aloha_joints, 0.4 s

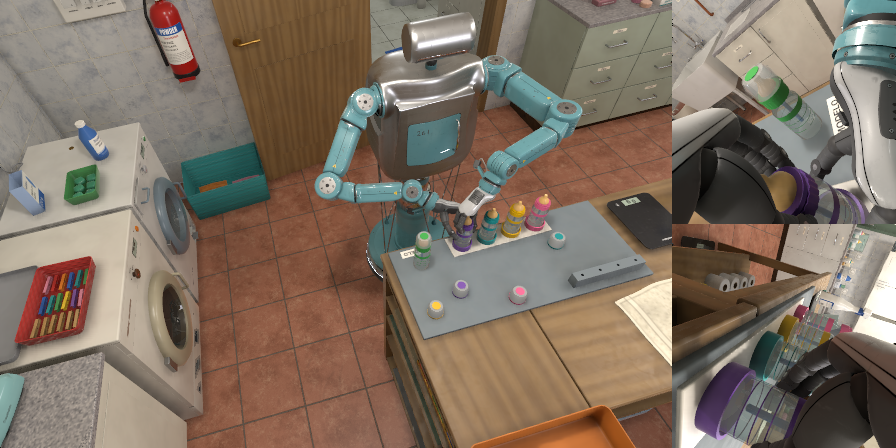R joints 47 41 -70 120 15 -34 -34, 486 -34 935, 87 14 -47, -17 99 -2, 45, tips 15 16 124, 20 76 126, 5 76 125. L joints 93 21 -92 94 81 -50 9, 489 -35 990, 0 0 -100, -41 91 0, 39, tips 16 -19 124, 21 -73 125, 4 -73 125. Torso joints 323. Base. Camera 1248 -567 2063, -64 9 -76, 25 96 -9
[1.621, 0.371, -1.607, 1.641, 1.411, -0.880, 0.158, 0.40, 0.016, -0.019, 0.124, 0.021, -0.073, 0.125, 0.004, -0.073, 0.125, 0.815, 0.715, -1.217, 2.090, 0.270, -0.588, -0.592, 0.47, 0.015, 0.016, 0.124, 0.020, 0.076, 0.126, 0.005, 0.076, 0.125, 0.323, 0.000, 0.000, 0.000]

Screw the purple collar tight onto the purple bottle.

[1.504, 0.198, -1.393, 1.186, 1.891, -1.263, -1.004, 0.25, 0.016, -0.041, 0.119, 0.020, -0.059, 0.122, 0.004, -0.065, 0.123, 0.817, 0.718, -1.218, 2.090, 0.272, -0.586, -0.593, 0.31, 0.015, 0.038, 0.120, 0.020, 0.062, 0.123, 0.005, 0.069, 0.123, 0.323, 0.000, 0.000, 0.000]
